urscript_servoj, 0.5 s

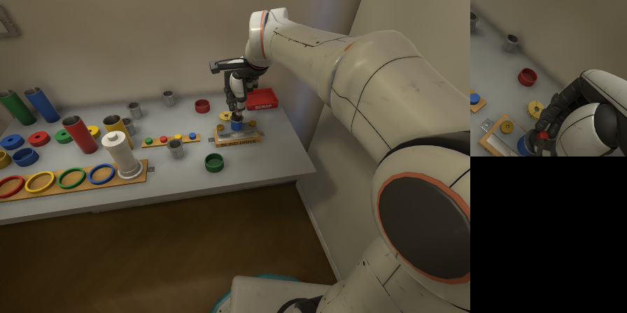R joints -18 1 100 -7 48 -21, 608 217 131, 1 0 -100, 91 41 1, 10, tips 21 47 177, 34 78 178, 9 78 178, -14 60 80, -31 60 73. Torso joints 291. Base. Camera 19 165 556, 66 7 -74, 10 -100 0
servoj([-0.3166, 0.0166, 1.7530, -0.1255, 0.8403, -0.3725])
rq_move(237)
set_thumb([0.021, 0.047, 0.177])
set_index([0.034, 0.078, 0.178])
set_middle([0.009, 0.078, 0.178])
set_ring([-0.014, 0.060, 0.080])
set_little([-0.031, 0.060, 0.073])
set_torso([0.291])
set_base([0.000, 0.000, 0.0000])

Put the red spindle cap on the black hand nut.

servoj([-0.3163, 0.0059, 1.7300, -0.1401, 0.8804, -0.3799])
rq_move(216)
set_thumb([0.021, 0.045, 0.177])
set_index([0.034, 0.086, 0.178])
set_middle([0.009, 0.088, 0.178])
set_ring([-0.014, 0.056, 0.086])
set_little([-0.030, 0.056, 0.081])
set_base([0.000, 0.000, -0.0002])
